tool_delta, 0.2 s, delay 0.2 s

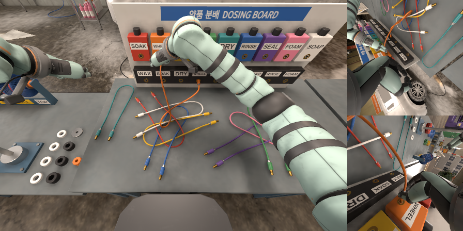R -43 286 466, 5 58 82, -96 27 -12, 5, tips 14 36 103, 14 53 93, 3 54 107. L -301 252 342, -42 59 69, -91 -27 -32, 0, tips 15 -31 90, 15 -47 92, 5 -36 62. Base. Head 0 45. Camera 1327, 0 81 58, 100 0 0

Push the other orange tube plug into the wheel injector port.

R497499504500500500495t502527484i501492498m501488496 L500500500500500500500t500500500i500500500m500500500 B500500500
